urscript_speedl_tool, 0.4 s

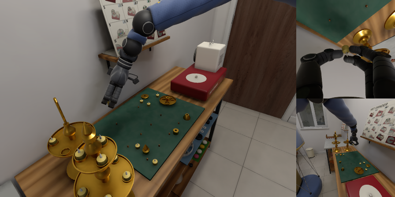R -198 407 566, -48 84 -24, 15 -19 -97, 7, tips 0 -18 158, 15 18 160, -15 5 159. Base. Camera 1373, -3 57 82, 100 5 0

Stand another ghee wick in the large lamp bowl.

speedl(in_tool([-0.130, 0.213, 0.052, -0.47, 0.20, -0.82]), a=5)
rq_move(255)
set_thumb([0.000, 0.000, 0.000])
set_index([0.000, 0.000, 0.000])
set_middle([0.000, 0.000, 0.000])
set_base([0.000, 0.000, 0.000])
